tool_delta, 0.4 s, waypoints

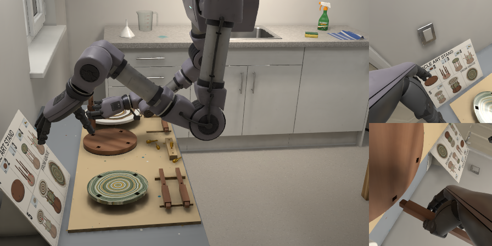R -361 695 1701, -89 25 39, -40 1 -92, 16, tips 15 30 124, 22 61 125, 5 61 125, -12 43 56, -28 40 51. L -286 481 1048, 9 96 27, 99 -10 2, 96, tips 15 12 123, 26 -105 124, 5 -106 125, -16 -106 122, -40 -102 103. Base. Camera 1629, 1 39 92, 100 -3 0

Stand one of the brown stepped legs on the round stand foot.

R513500502499502499485t504533486i499482493m500483492r500500500l500500500 L500500500 B500500500
